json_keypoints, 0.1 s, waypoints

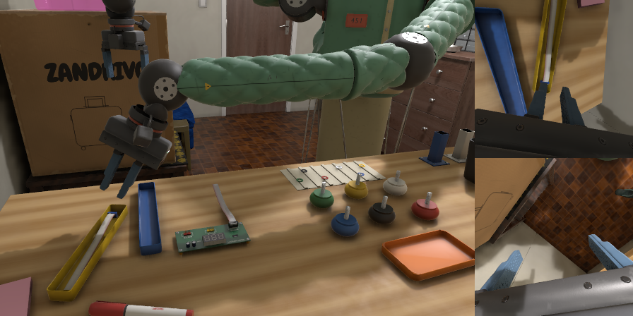R 536 -664 1029, 0 0 -100, 1 100 0, 110. L 936 -431 909, 32 -39 -87, 19 -87 46, 23. Camera 1380 -53 1216, -87 -28 -41, -31 95 2
{"right": {"points": [536.3, -664.2, 1148.5, 536.0, -729.2, 1028.5, 536.8, -599.2, 1028.5]}, "left": {"points": [897.5, -384.4, 1013.2, 939.8, -449.4, 919.1, 931.9, -412.0, 899.5]}}

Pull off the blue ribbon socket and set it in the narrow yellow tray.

{"right": {"points": [536.3, -664.2, 1148.9, 535.6, -729.0, 1028.9, 536.3, -599.0, 1029.0]}, "left": {"points": [881.7, -368.5, 1098.1, 927.2, -449.2, 1012.3, 912.8, -380.8, 976.3]}}
